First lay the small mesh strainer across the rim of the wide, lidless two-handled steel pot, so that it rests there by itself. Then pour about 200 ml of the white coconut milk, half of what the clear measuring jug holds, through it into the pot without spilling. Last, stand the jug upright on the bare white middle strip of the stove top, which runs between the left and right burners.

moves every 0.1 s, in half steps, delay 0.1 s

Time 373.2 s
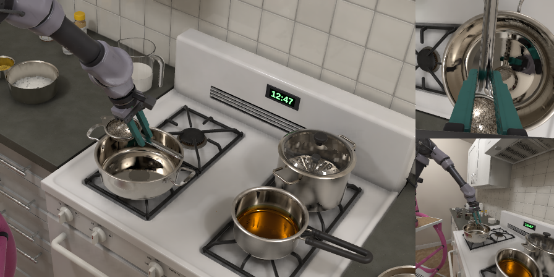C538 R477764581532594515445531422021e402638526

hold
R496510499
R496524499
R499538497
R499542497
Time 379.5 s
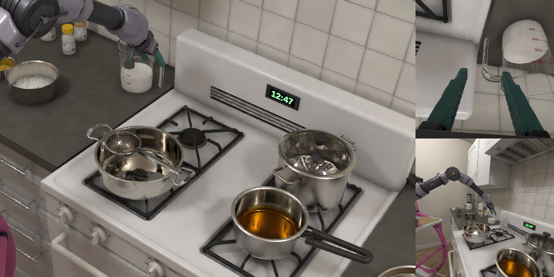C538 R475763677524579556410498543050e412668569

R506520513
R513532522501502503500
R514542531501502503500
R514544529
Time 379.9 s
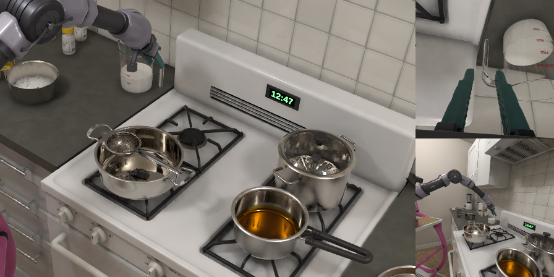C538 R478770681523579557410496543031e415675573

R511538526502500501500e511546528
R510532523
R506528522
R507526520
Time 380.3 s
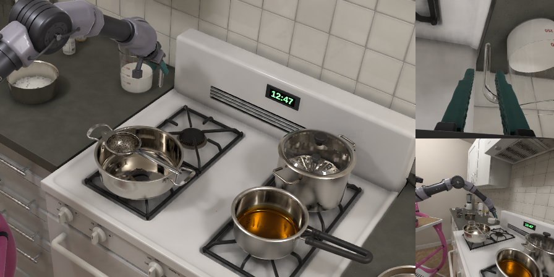C538 R480778687523579557410495543031e417684578

R507526520
R507526520
R505524519
R505518515
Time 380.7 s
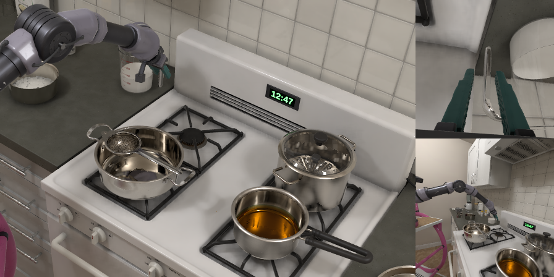C538 R482784691523579557410495543031e418692582

R503514510
R500506504
hold
hold
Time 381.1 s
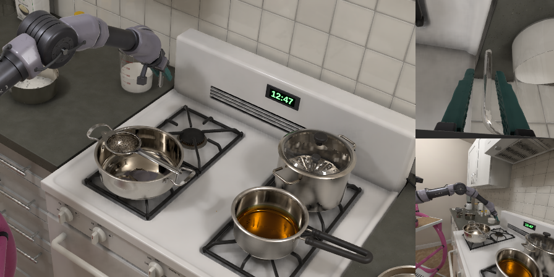C538 R483787693523579557410495543031e418695583

hold
hold
R496496500500500500469
R493496502
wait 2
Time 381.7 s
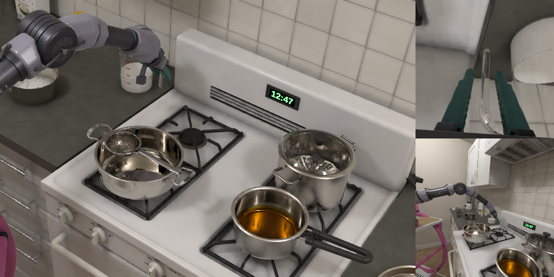C538 R482786693523579557410495543028e418695584

hold
hold
hold
R497484497
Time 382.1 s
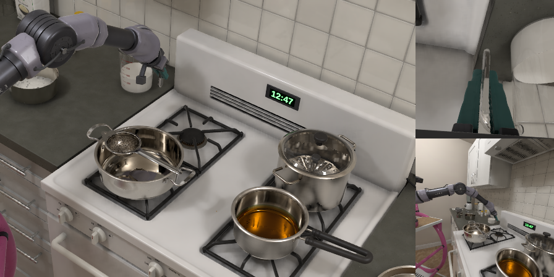C538 R482786693523579557410495543010e417695584

R494472493
R492460493
R494462493
R496470494
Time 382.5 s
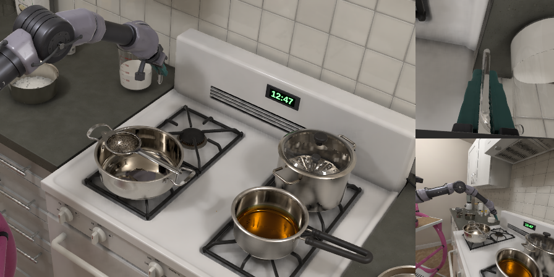C538 R481781692524579556410497543010e416691583

R495484496504500506500
R497492497
hold
hold
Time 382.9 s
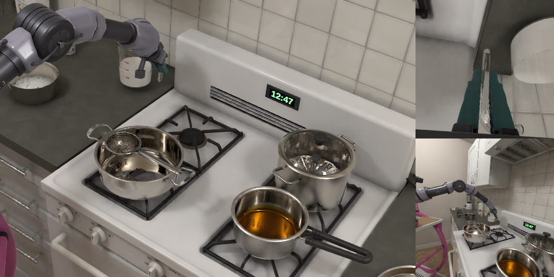C538 R481780691523579557410495543010e416690582

hold
R496492500
hold
hold
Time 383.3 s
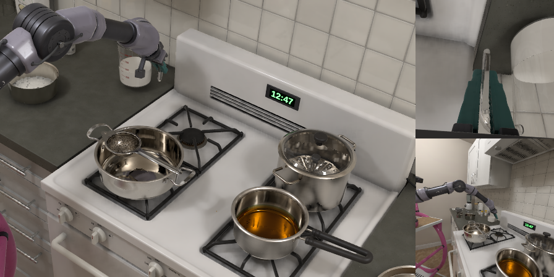C538 R481780692523579557410495543010e416690582

hold
R495486491503502503500
R493478484
R492464471501502503500
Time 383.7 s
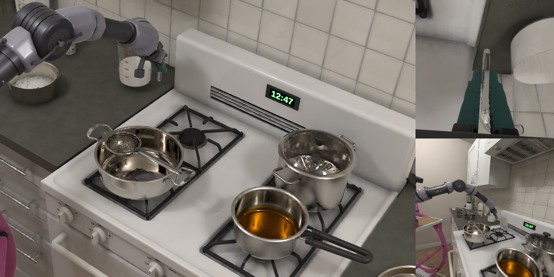C538 R481779690523579557410495544010e416687581

R491454458501504503500
R485444440501510503500
R479442427499516502500
R473446416499524502500
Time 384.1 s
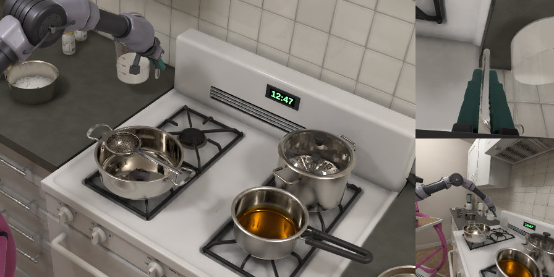C538 R479769679528579555413496550010e411673575

R471454411499530502500
R470460407497534501500
R468460406497534501500
R468462406497534501500
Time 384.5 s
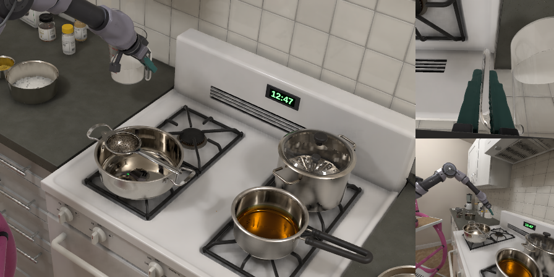C538 R473761661540579546427498568010e393656571

R469462404500534500500
R466462405500536500500
R466460405498536499500
R468462408497534501500
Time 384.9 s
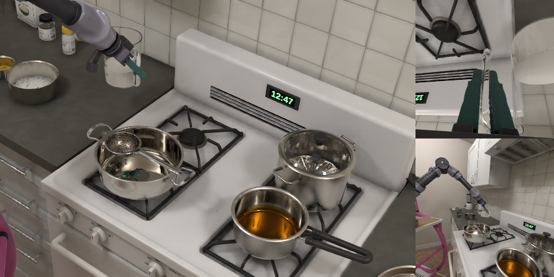C538 R467754641551579533446500584010e372647570

R468464408497534501500
R469468408496534500500
R468470412491534501500e400508519
R470474417488532502500e409516524
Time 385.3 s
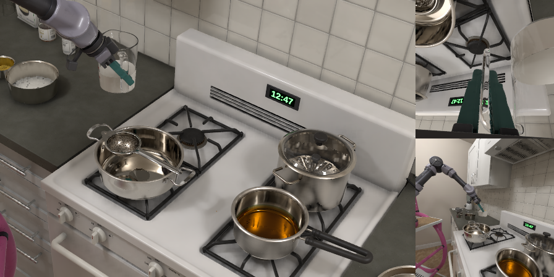C538 R461748622557581515468505594010e353645571

R470476424487530501500e424518519
R472476423486532499500e436518516
R470476424485532500500e441518513
R470476424487532501500e448518512
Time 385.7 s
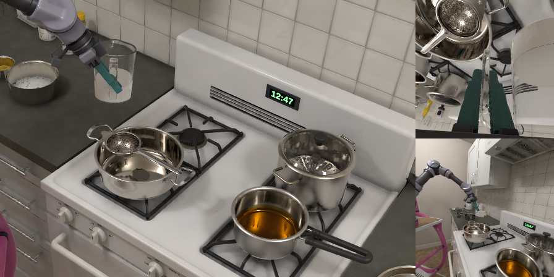C538 R455745606558581493489516598010e338650575

R471476422487530501500e455518510
R468478423485530500500e459518512
R468476423485530500500e463520511
R470476424486532499500e468520511
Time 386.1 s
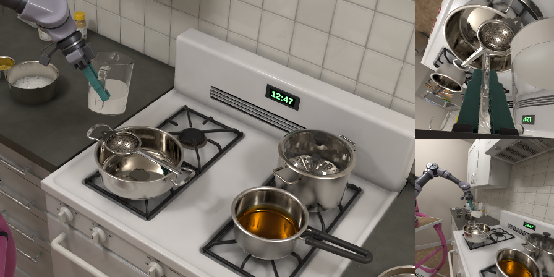C538 R449741589553580471510528595010e330654578

R468476423486532499500e471520512
R467476425485530500500e476520512
R467474425485530500500e480518512
R471476426485530500500e488520515
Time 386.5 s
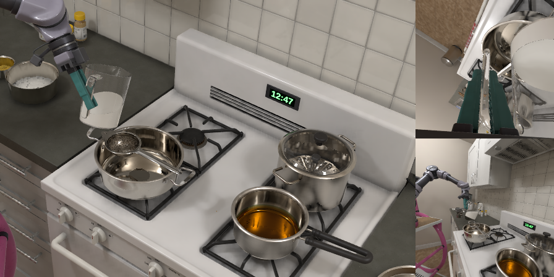C538 R443738575545576453527538588010e326657580

R474480430484528502500e493522519
R481488439481520503500e503520520
R489494446480514507500e513520522
R494500455479508509500e520520525
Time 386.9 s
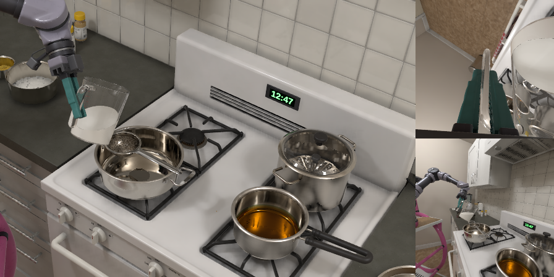C538 R439736560532569435540552575010e327662585

R499502459479506511500e523522524
R499502463481506510500e523520524
R500502468484506509500e522518520
R499500476489504506500e514514514
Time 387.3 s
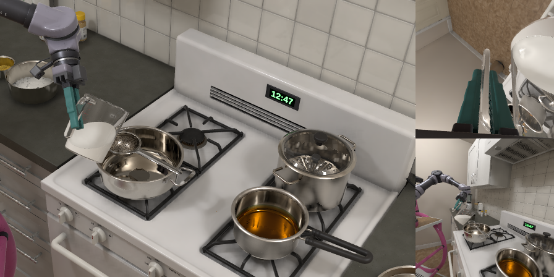C538 R439737552524560424539566564010e332667591

R500500485494502504500e508508507
R498496493497500501500e501502503
R499496497499500497500e498500499
Re497498497
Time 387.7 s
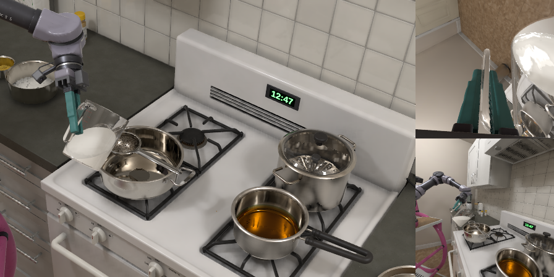C538 R439737550522558421538569561010e333668592

hold
hold
hold
R498496499501500496500
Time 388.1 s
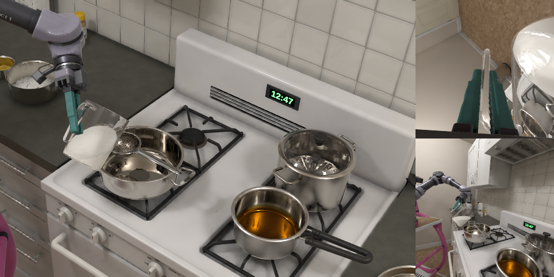C538 R439737550522558421538569561010e333668592

hold
hold
hold
hold
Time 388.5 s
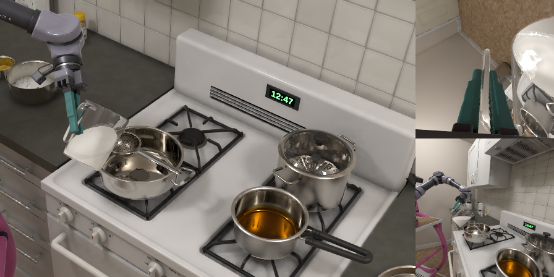C538 R439737550523557421539569561010e333669592

hold
hold
hold
hold
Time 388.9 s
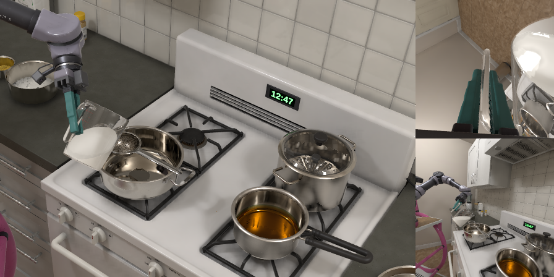C538 R439737550523557421539569561010e333669592

hold
hold
R501496503497500501500
R502496505491500505500
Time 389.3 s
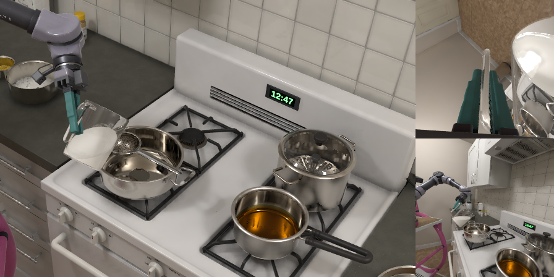C538 R439737550522557421538570561010e333669592

R505494509486500509500
R506492513483500510500
R508492514481500510500
R508494514483500510500
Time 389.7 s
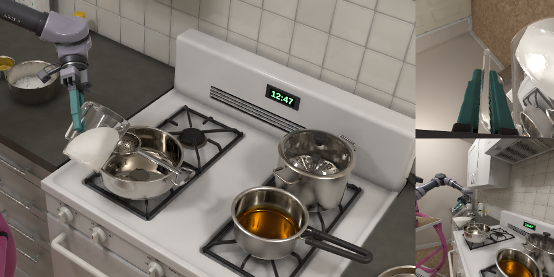C538 R440737553518548414532580551010e338674597

R505496509488500508500
R502496505494500504500
R501496503496500500500
R501494503
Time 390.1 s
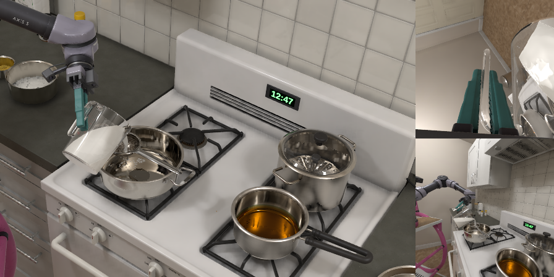C538 R441737554516542411528585545010e340678599

R499496502497500501500
R499496502
R499496502497500501500
R499494502497500501500
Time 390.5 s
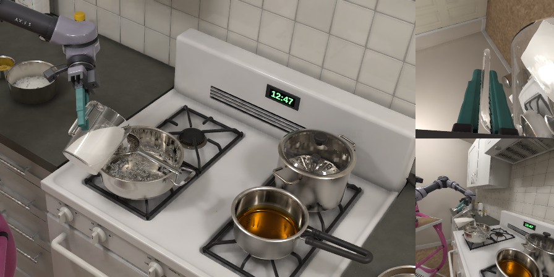C538 R442737555515540410527586543010e341679600

R499496502497500501500
R500496500
R500496500497500501500
R499494502
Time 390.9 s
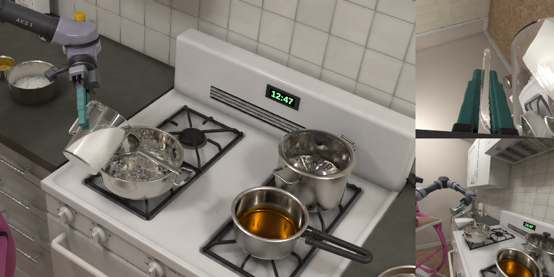C538 R442736555515539409527587542010e342680600

R501494503497500501500
hold
R500496500
R499496502499500502500
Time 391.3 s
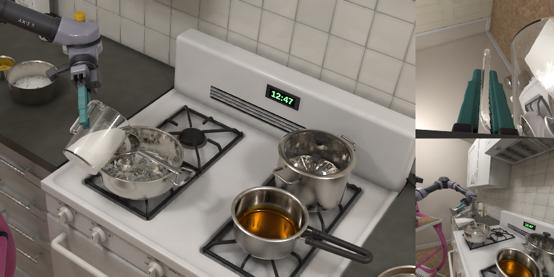C538 R442736556514537408525588540010e342680601

R499496502497500501500
hold
R500496500498500499500
hold
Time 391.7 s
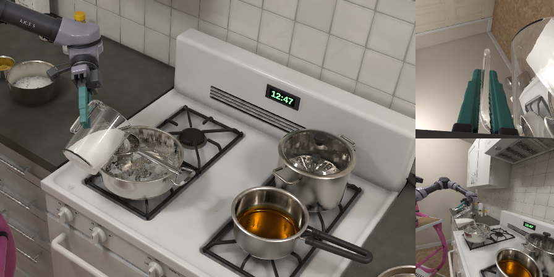C538 R443736556514536408525589539010e343681601

R500496500499500502500
R499494502499500502500
hold
R498496499498500499500
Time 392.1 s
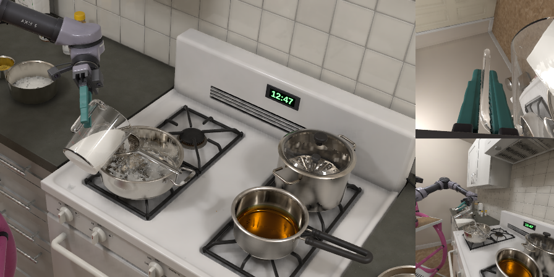C538 R443736557513535407523590538010e344681602

R498498499
hold
R500496500499500502500
hold
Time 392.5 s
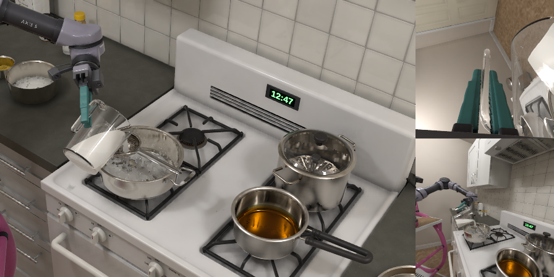C538 R443736557513534407523590537010e344682602

hold
R497496501
hold
R498496499498500499500
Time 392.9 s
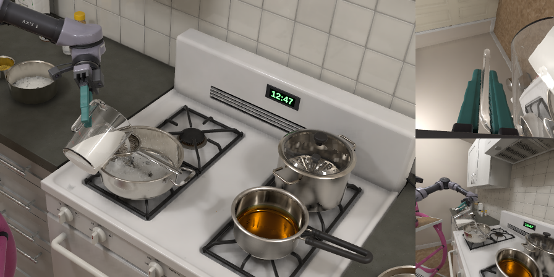C538 R443736557513534407523590536010e344682602

hold
hold
hold
R499496497503500499500
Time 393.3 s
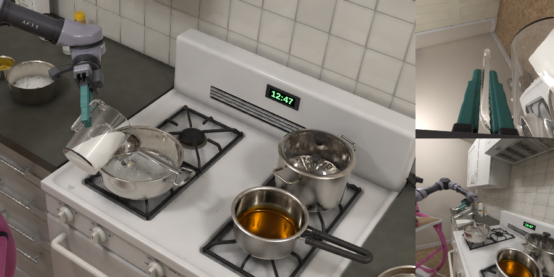C538 R443736557513533407523591535010e344683602

R495498491509500495500
R489502485514500491500
R485504479522500487500
R484502476526500482500
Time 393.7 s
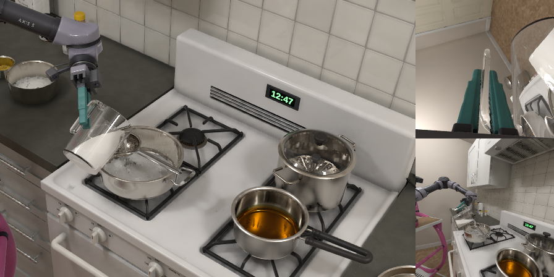C538 R442736555515539409527587542010e342680601

R484500476529500481500
R484500481526500484500
R489500485522500487500
R491498490517500490500
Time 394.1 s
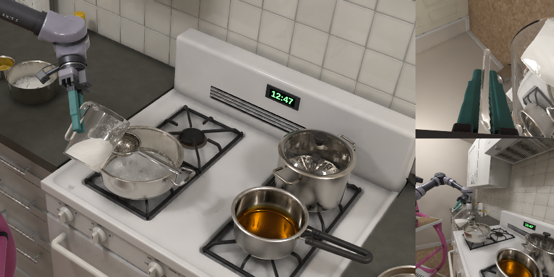C538 R439737551520553418536574557010e336671594

R496496494511500494500
hold
hold
R498498499
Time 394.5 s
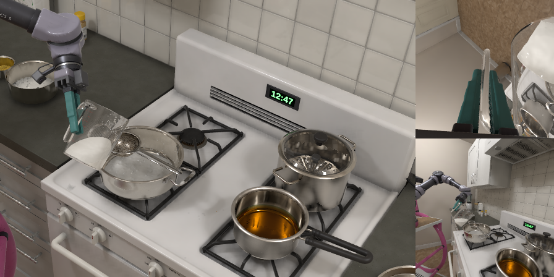C538 R439737550523558421539569562010e333667591

hold
hold
hold
R498498499
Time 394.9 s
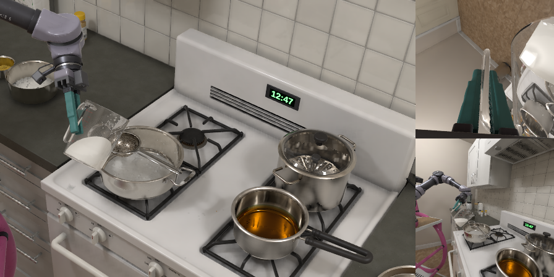C538 R439737550522558421539569561010e334667591

hold
hold
hold
hold
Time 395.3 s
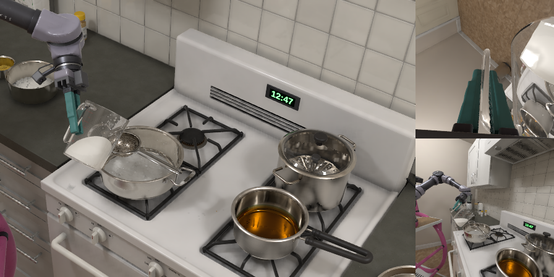C538 R439738550522558421539569561010e334667591

hold
hold
hold
hold
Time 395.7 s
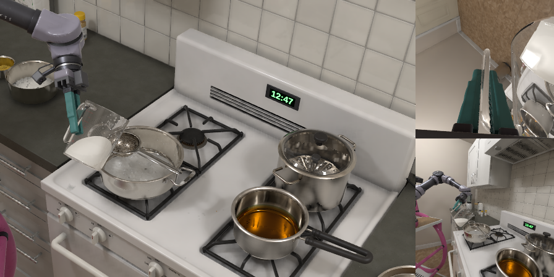C538 R439738550522558421539569561010e334667591

hold
hold
hold
hold
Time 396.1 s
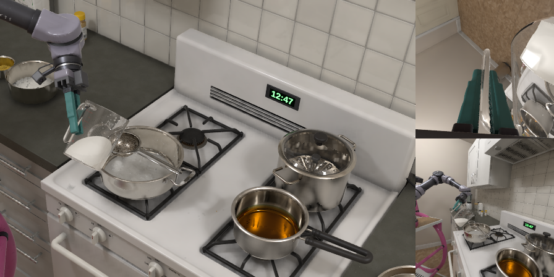C538 R439738550522558421539569561010e334667591

hold
hold
hold
hold
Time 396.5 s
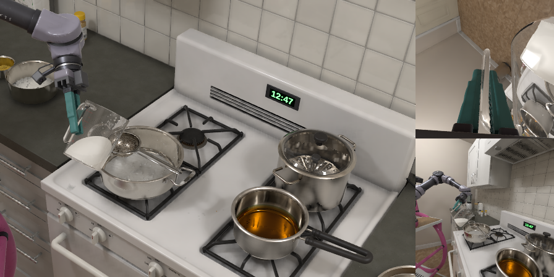C538 R439738550522558421539569561010e334667591

hold
hold
hold
hold
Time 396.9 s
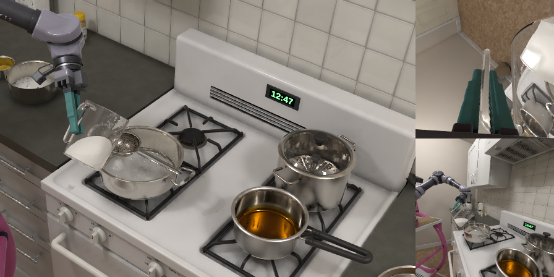C538 R439738550522558421539569561010e334667591

hold
hold
hold
hold
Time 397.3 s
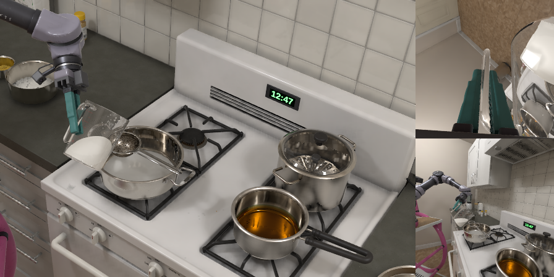C538 R439738550522558421539569561010e334667591

R501496498503500497500
R501494496506500496500
R502490494511500494500
R507490494515500489500
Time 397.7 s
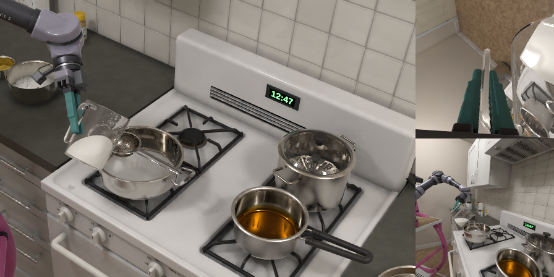C538 R439737550524560424540565564010e333666590

R517492496521500485500
R528498500524502484500
R545510507526504482500
R559520515527504481500
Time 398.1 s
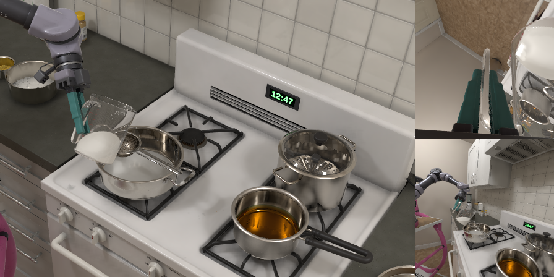C538 R445738550530568434548549572010e335662587

R565524521529504481500
R567526522529506481500
R568526523527506481500
R570526523528506479500
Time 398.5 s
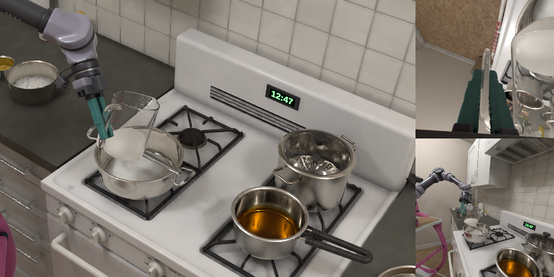C538 R458743554536575445556530577010e342661587

R572526524528504479500
R574526525527504481500
R580520531523504485500
R586516538518506488500
